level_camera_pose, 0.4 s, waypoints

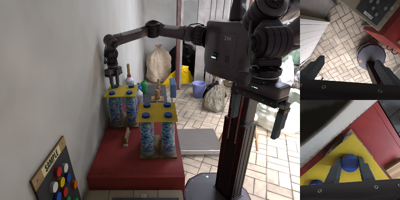R -246 466 1210, 0 100 0, 59 0 81, 36. L 264 293 451, 0 100 0, -48 0 88, 110. Base. Camera 1602, -2 43 90, 100 4 0
R439617552500600500559500581036 L566573363500600500452500588110 B500500500

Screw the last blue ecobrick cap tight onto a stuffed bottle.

R438617553500600501559499581048
